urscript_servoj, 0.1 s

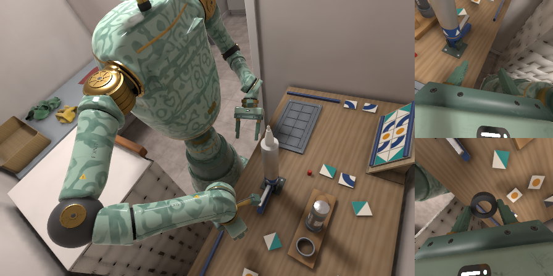R joints 84 65 -116 110 -127 71 -29, 374 -344 161, 1 -1 -100, 87 -50 1, 58. L joints 2 29 -44 118 64 -63 159, 273 1 140, 13 -75 -65, -99 -17 0, 68. Torso joints 418. Base. Camera 546 -448 843, -48 43 -77, 85 46 -27
servoj([1.4729, 1.1328, -2.0162, 1.9158, -2.2212, 1.2331, -0.5025]) # right
rq_move(121) # right
servoj([0.0285, 0.4977, -0.7663, 2.0628, 1.1195, -1.1066, 2.7720]) # left
rq_move(97) # left
set_torso([0.418])
set_base([0.000, 0.000, 0.0000])

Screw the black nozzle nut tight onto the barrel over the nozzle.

servoj([1.6125, 1.0854, -2.0453, 1.9887, -2.1827, 1.3366, -0.6194]) # right
rq_move(147) # right
set_base([0.000, 0.000, -0.0001])
